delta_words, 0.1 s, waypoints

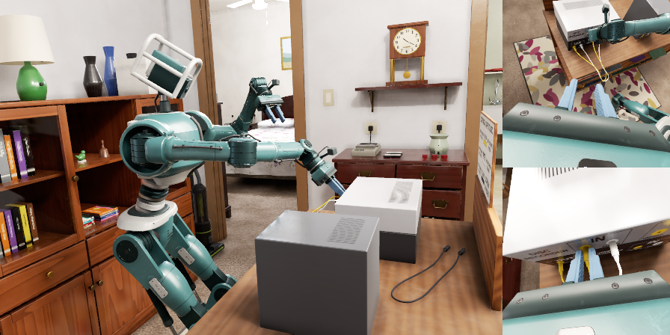R 295 371 1285, 62 73 -29, -43 0 -90, 11. L 104 131 1617, 35 72 -61, -87 0 -50, 33. Base. Camera 494, -1 20 98, 100 6 0

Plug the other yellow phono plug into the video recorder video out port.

R left 1 up 1 away 1 tipright 1 open 22 L down 1 B500500499
